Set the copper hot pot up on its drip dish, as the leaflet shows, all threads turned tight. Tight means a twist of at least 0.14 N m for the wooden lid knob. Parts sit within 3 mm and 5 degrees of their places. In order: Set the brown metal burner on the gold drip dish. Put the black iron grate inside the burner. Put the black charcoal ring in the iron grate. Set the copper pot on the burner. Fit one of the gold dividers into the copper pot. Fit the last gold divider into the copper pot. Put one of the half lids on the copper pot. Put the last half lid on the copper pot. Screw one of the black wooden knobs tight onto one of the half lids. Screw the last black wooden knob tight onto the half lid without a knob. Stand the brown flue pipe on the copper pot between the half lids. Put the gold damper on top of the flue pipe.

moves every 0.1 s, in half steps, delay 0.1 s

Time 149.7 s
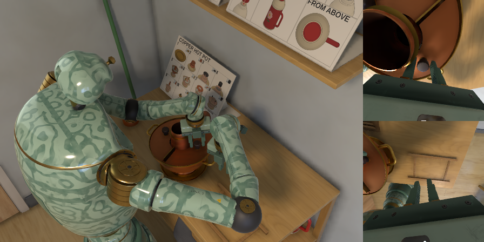C546 R519770447500600500582500443019e524719375 L496786492501600500600499510035e433758518

L500484500498418502500e514454550
L498492500498398502500e511454544
L498498500498390500500e508462535
L500498500498390500500
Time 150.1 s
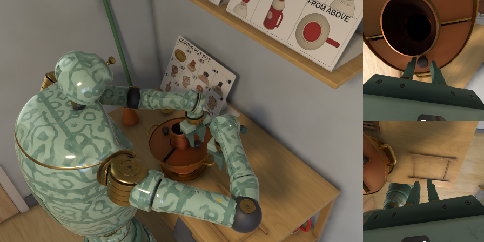C546 R519770447500600500582500443019e524719375 L496783492501600500578499562035e436749528

L500498500496390500500
L500498500498390500500
L498498500498390502500e503482512
L498498500498390502500
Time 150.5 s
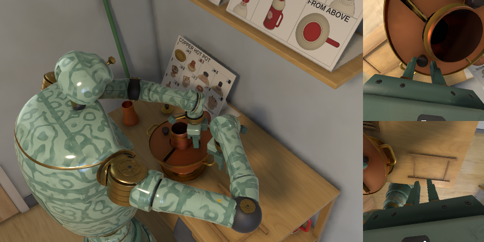C546 R519770447500600500582500443019e524719375 L496783492501600500505500600035e437743533

L500498500498390500500
L500498500498390500500e503482510
L498500500498390502500
L494500499498390502500
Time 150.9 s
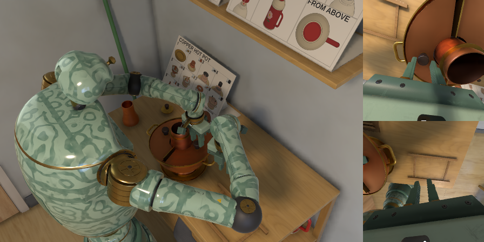C546 R519770447500600500582500443019e524719375 L496783492502600500429501570035e438738535

L496496500498390500500
L498498498498390500500e503484508
L496500498498390502500
L496498500498390502500
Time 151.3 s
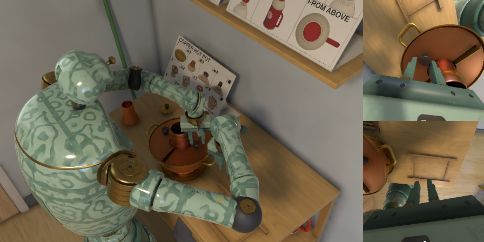C546 R519770447500600500582500443019e524719375 L496783492501600500400501494035e439734537

L500498502498390500500
L500500500498390500500e504482504
L500498500498390502500
L500498500498390502500
